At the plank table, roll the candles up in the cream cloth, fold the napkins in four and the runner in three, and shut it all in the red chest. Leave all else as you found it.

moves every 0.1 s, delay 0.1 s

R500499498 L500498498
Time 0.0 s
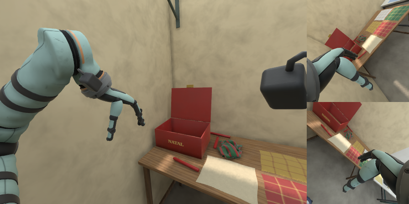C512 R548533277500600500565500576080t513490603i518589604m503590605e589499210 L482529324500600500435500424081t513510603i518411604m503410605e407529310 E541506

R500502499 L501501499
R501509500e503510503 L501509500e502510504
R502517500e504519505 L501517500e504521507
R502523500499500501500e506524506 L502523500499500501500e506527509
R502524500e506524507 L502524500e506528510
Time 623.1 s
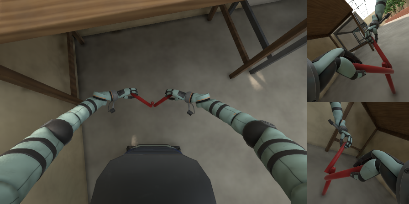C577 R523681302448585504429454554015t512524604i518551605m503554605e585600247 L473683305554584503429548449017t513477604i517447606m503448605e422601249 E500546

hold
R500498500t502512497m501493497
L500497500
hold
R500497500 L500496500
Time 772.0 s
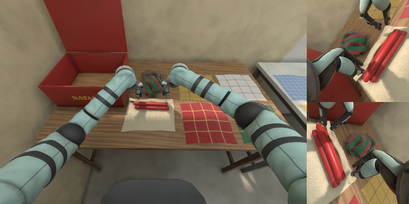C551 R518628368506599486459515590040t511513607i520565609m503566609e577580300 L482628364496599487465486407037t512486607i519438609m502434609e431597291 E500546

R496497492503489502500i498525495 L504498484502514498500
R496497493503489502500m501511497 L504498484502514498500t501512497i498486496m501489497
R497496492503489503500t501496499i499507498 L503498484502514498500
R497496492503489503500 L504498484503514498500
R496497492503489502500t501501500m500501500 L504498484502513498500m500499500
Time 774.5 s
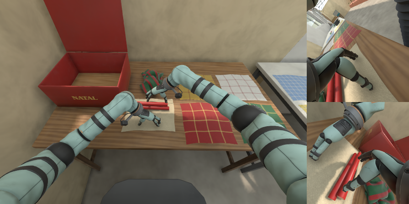C551 R506627356500600500401500513080t513490603i518589604m503590605e575582299 L495643329500600500400500501081t512511603i518412605m503410605e423606279 E500546

hold
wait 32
L500499499
L500500499
L500501499
L500501499
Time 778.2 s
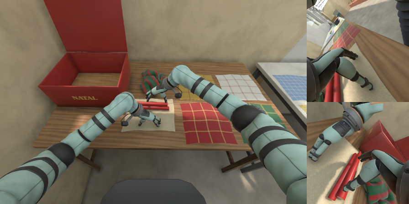C551 R506627356500600500401500513080t513490603i518589604m503590605e575582299 L495644329500600500400500501081t512511603i518412605m503410605e423606279 E500546

L500501499
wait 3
L500499499
L500500499
L500501499
hold
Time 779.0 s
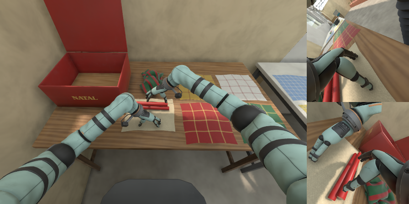C551 R506627356500600500401500513080t513490603i518589604m503590605e575582300 L496645329501600500400501501081t512511603i518412605m503410605e423607279 E500546

L500501499
hold
L500501499
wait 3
Lm500501500
L500501498
L500501497
L500501496
L500501495m501501501
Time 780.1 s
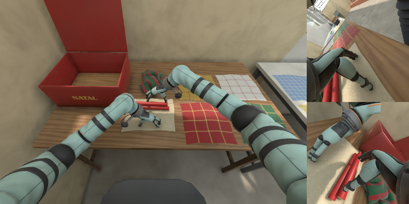C551 R506627356500600500401500513080t513490603i518589604m503590605e575582300 L495645329501600500400501501081t512511603i518412605m503410605e423607278 E500546

L500501494
L500501493
L500502492
L500502490m502502501
L499502489t501499500m502503501
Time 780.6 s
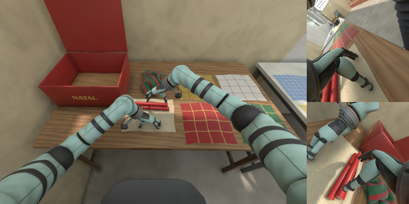C551 R506627356500600500401500513080t513490603i518589604m503590605e575582300 L496645326502600500400502501081t512511603i518412605m502409605e421608276 E500546

L499501489
L499502490
L500502489m502503501
L500502489t501500500
L500502489m502504502
